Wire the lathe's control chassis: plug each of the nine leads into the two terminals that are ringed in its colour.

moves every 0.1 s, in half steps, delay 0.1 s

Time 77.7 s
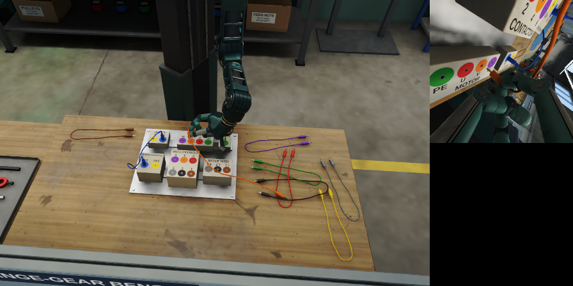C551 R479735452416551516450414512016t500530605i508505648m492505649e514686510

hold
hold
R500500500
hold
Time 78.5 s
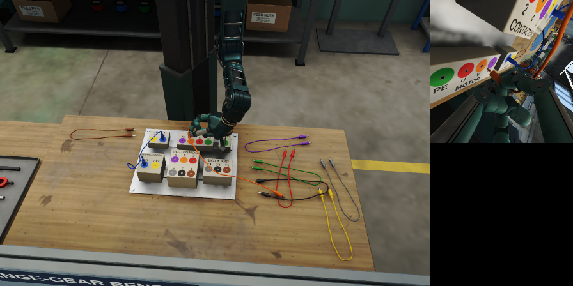C551 R479735451416551516450414512016t500530605i508505648m492505649e514686510

hold
hold
hold
R500500498497500488500
R502500498496500478500
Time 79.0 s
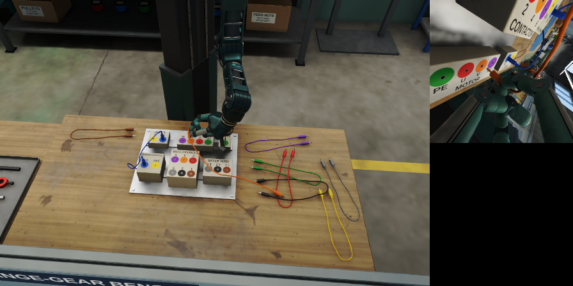C551 R479735451416552516449415512016t500529605i508505648m492505649e514686510

R502504500497500482500
R500508500
R500510500
R500510500
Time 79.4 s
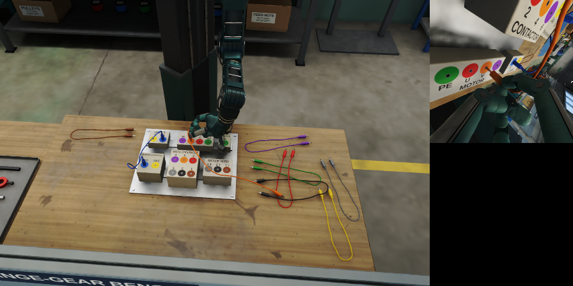C551 R479736451422560515441420513016t500530605i508505648m492505649e516686511

R500508500
R500508500
hold
hold
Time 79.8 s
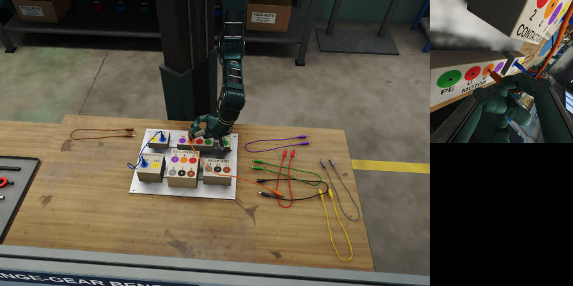C551 R479738451422560515441420514016t500530605i508505648m492505649e516686511

R500504500
hold
hold
R500510500
R498516500
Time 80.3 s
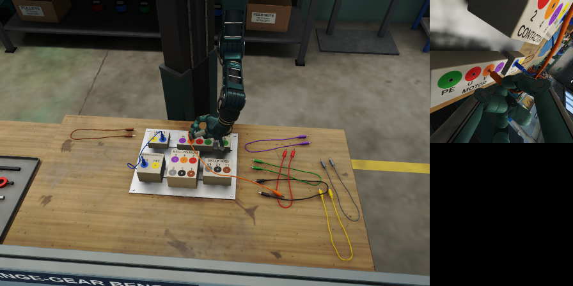C551 R479738451421560515441420514016t500530605i508505648m491505649e516686511

R498520500
R498522500t500500501
R500520502t500500502
R502512500
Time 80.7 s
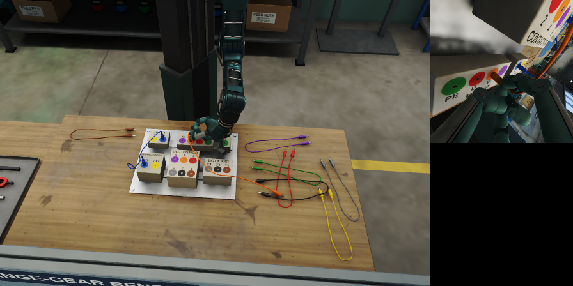C551 R479740451421560515442420514017t500530605i508505648m491505648e516686511

hold
hold
R500502500t500500499
R500496500
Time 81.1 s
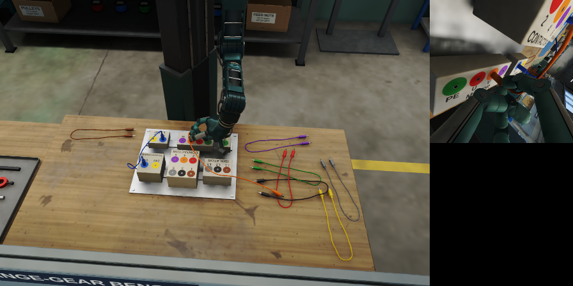C551 R479740451421560515442420514017t500530607i509505648m491505648e515686510

R500496500
hold
Ri492495495
Ri491495494
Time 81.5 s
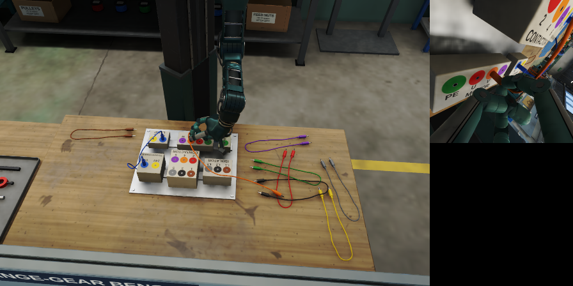C551 R479740451422560515441420513016t500530606i508505648m491505648e516686511

Rt500500501i506504499m493504499
Ri509505499m491505499
Ri509505499m491505499
Ri510506501m491505501
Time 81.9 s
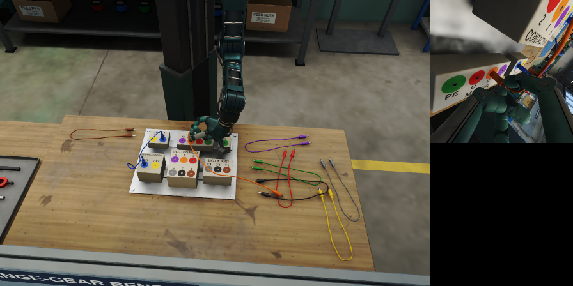C551 R479740451422560515441420513024t500530607i513508647m486508647e516686511

Rt500500499i504502504m497502504
Rt500499498i500500504m501500504
Ri497498503
Ri498499503m502499502
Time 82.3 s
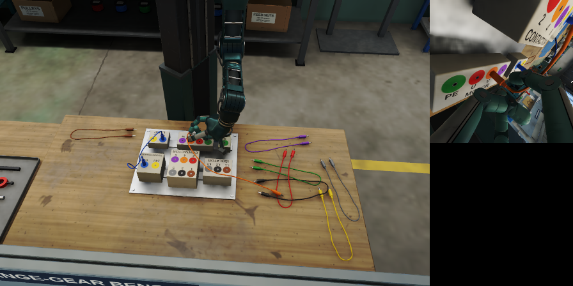C551 R479740451422560515441420513031t500529605i518511650m481511651e516686511

hold
Rt500501501i500500501
Rt500501502
hold
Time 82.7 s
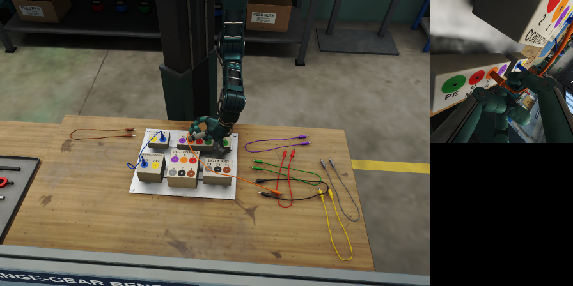C551 R479740451422560515441420513030t500529605i517510653m482510652e516686511

hold
R512486497
R526470494
R543446489500498496500
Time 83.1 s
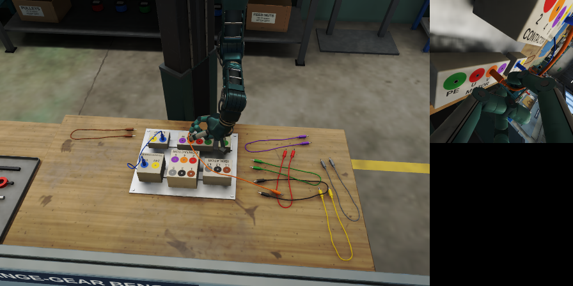C551 R481738451422560515441420513030t500530606i517510652m483510652e515686511

R557434480501498488500
R569450455498496472500
R575478429493494454500
R576494415490494441500
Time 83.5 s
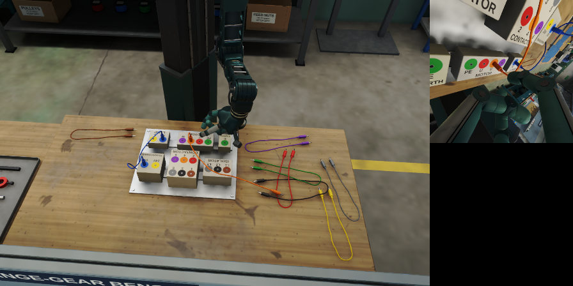C551 R494728444430571512430429513030t500530607i517510652m483510652e514687506

R574498415487494433500
R571498427489496429500
R568500443493500424500
R567502453493502424500
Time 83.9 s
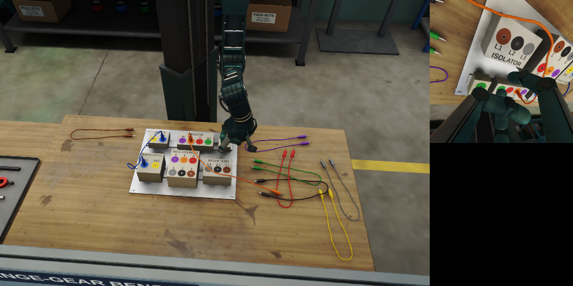C551 R511728428471596504405471513030t500530606i517510652m483510652e515688492

R567506455491506424500
R567510449485512427500
R570516441481520429500
R572530439480526435500
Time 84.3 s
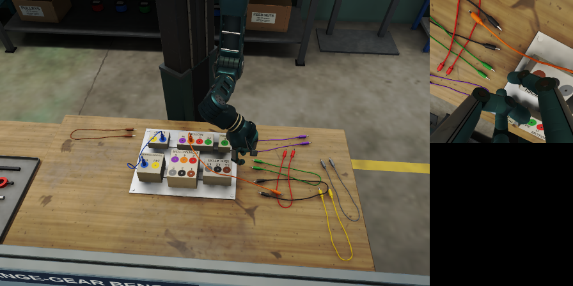C551 R527729418524597496405524519030t500530607i517510652m483510652e513687486

R568546441480528441500
R555564456483524453500
R538572471488520467500
R523562484493512484500
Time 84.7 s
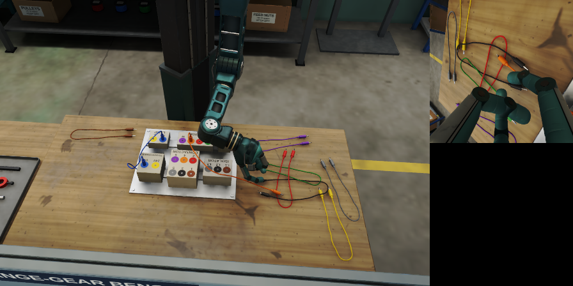C551 R541739407557580479426560529030t500530606i517510652m483510652e513687486

R514546493
R508524497
hold
hold
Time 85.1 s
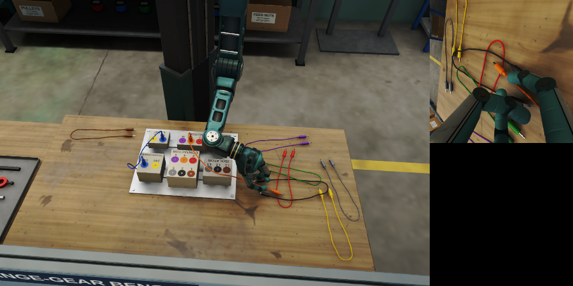C551 R544747405559577475429564530030t500530606i517510652m483510652e512687483

R500502502500500500500
hold
hold
Ri497498500m504498500
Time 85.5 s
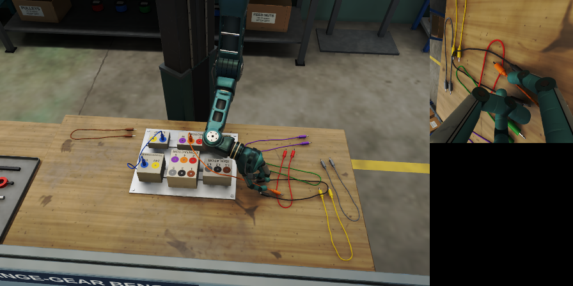C551 R544747405559577475429564530030t500530607i517510652m483510652e512687483

hold
hold
hold
hold
hold
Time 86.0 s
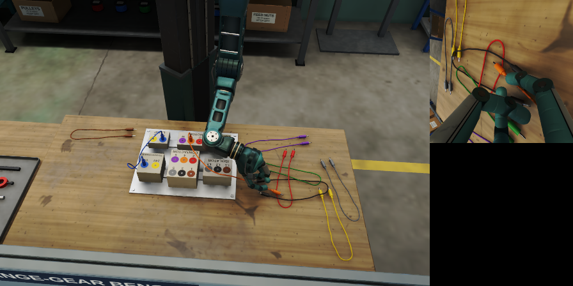C551 R544747405559577475429564530025t500530606i514508652m486508652e512687483

hold
hold
hold
R512506495496496522500
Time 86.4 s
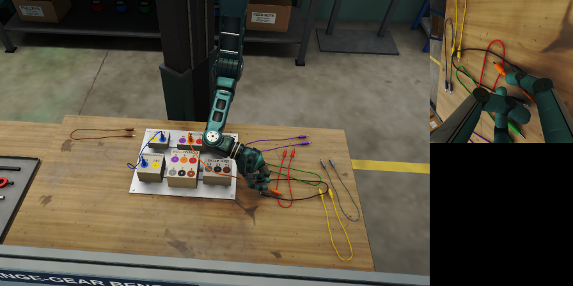C551 R544747405559577475429564530024t500530607i514508652m486508652e512687483

R524512492489492547500
R526514492487492551500
R522516493489494541500
R514518495494496522500
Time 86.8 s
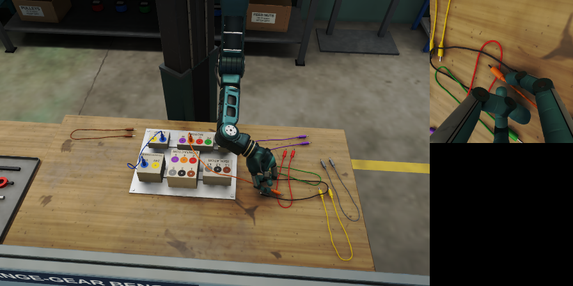C551 R547750403536589472413543522025t500530606i514508652m486508652e515687487

R508516497499498508500
R502512498
R502508498
hold
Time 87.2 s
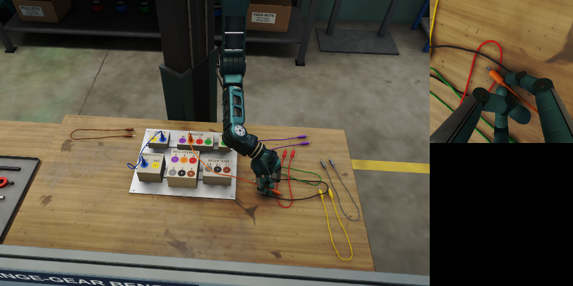C551 R548753403531591471410537521024t500530606i513508652m486508652e515687486

R502504502i501501501
Ri502501502
Ri503502502
Rt500500499
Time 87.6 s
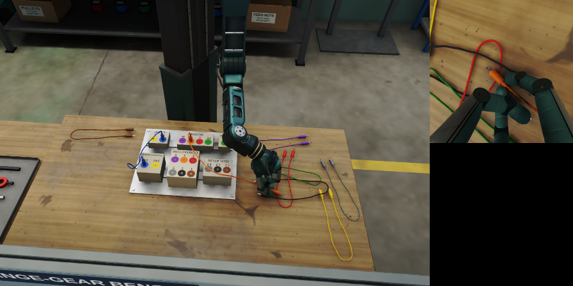C551 R549754403531591471410537521024t500530607i514508653m486508652e515687486

Rt500500498i501500500
Rt500500499i499500499
Ri494496499m507496498
Rt500500502i489494494m511494494
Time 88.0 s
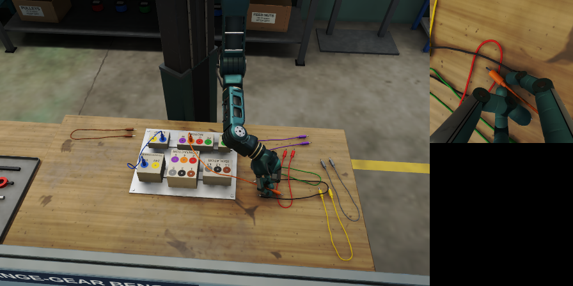C551 R549754403531590471410537521024t500530605i514508653m487508652e515687486

Ri489494494m511494494
Ri489494493m511494493
Ri489494493m511494493
Rt500499497
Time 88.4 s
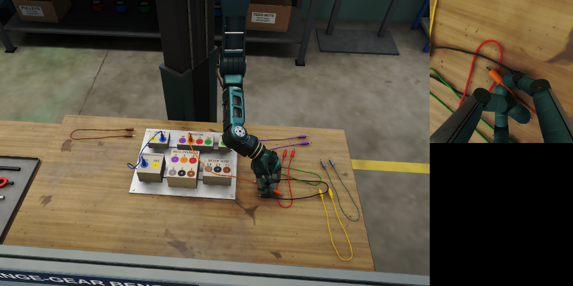C551 R549754403531590471410537521017t500530607i510506651m492505650e515687486

Rt500499498
Rt500499498
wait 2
R500488500t500501502
R498476500
